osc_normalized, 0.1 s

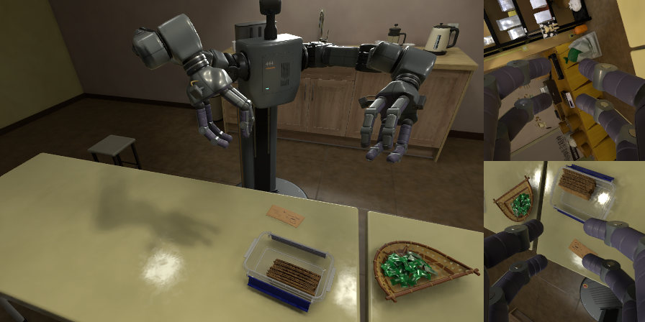R 683 -418 464, 38 32 -87, -40 -79 -47, 42, tips 22 -31 176, 22 30 176, -22 30 176, -22 -30 176. L 910 -168 476, 49 -76 -44, -1 50 -87, 28, tips 22 24 176, 22 -23 176, -22 -23 176, -22 23 176. Camera 1279 -617 799, -78 28 -55, 37 93 -5

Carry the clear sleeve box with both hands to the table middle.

[0.027, -0.002, -0.002, -0.022, 0.020, -0.048, 0.44, 0.000, 0.000, 0.000, 0.000, 0.000, 0.000, 0.000, 0.000, 0.000, 0.000, 0.000, 0.000, 0.000, 0.000, 0.000, 0.000, 0.000, 0.000, 0.63, 0.000, 0.000, 0.000, 0.000, 0.000, 0.000, 0.000, 0.000, 0.000, 0.000, 0.000, 0.000]
